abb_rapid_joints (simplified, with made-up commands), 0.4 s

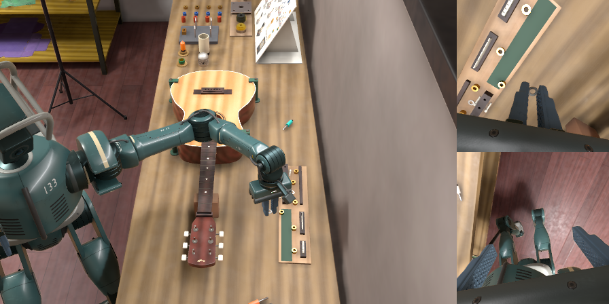R joints 155 34 -111 99 -36 101 -119, 324 -140 1132, 0 0 -100, 0 -100 0, 110. L joints 83 91 -69 84 -93 104 -17, 350 601 894, 0 2 -100, -17 -99 -2, 13. Torso joints 251. Base. Camera 1218 15 2132, -64 34 -69, 48 88 -2
T_ROB_R: MoveAbsJ [154.8,34.1,-110.9,99.2,-36.2,101.4,-119.4], v10, fine, tool0;
T_ROB_R: g_MoveTo 110.0;
T_ROB_L: MoveAbsJ [83.1,90.9,-69.3,83.7,-92.7,103.9,-17.4], v10, fine, tool0;
T_ROB_L: g_MoveTo 13.0;
Set_torso [251.0];
Set_base [0.0,0.0,0.0];

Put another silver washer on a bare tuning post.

T_ROB_R: MoveAbsJ [154.8,34.1,-110.9,99.3,-36.2,101.3,-119.4], v10, fine, tool0;
T_ROB_L: MoveAbsJ [83.9,86.2,-65.5,96.9,-88.8,108.7,1.1], v300, fine, tool0;
T_ROB_L: g_MoveTo 9.8;
